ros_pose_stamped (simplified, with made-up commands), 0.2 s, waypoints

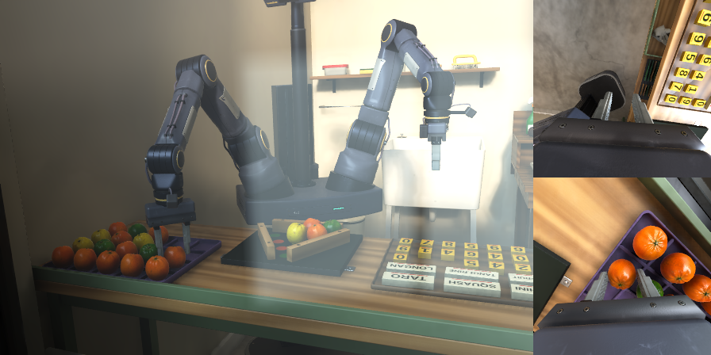R 477 -456 48, 0 0 -100, 19 -98 0, 52. L 374 281 183, 0 0 -100, 88 -47 0, 36. Base. Camera 1615 -421 443, -97 17 -20, 18 98 -5
right_pose: {position: {x: 0.4773, y: -0.4559, z: 0.0480}, orientation: {x: -0.996, y: -0.093, z: 0.001, w: 0.001}}
right_gripper: {position: 0.0521}
left_pose: {position: {x: 0.3745, y: 0.2812, z: 0.1826}, orientation: {x: -0.858, y: -0.514, z: 0.001, w: 0.001}}
left_gripper: {position: 0.0362}
base: {forward: 0.0000, left: 0.0000, turn_left: 0.000}

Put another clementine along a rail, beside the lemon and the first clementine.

right_pose: {position: {x: 0.4774, y: -0.4559, z: 0.0516}, orientation: {x: -0.996, y: -0.093, z: 0.001, w: 0.001}}
right_gripper: {position: 0.0499}
left_pose: {position: {x: 0.3746, y: 0.2812, z: 0.1826}, orientation: {x: -0.858, y: -0.514, z: 0.002, w: 0.001}}
